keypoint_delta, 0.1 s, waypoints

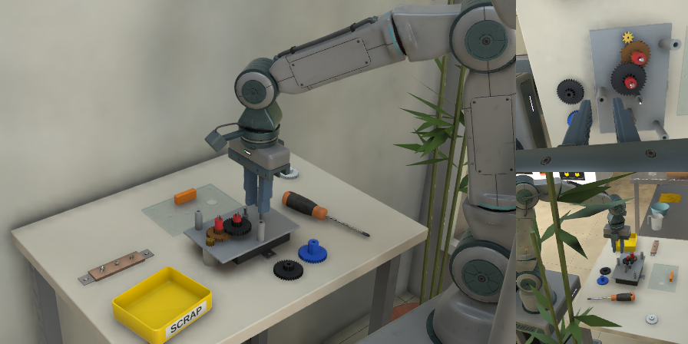R 15 643 1035, 1 100 -1, -64 1 77, 24. Camera 1617, 1 49 87, 100 -2 0

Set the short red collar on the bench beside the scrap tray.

R466513522498500500498500501
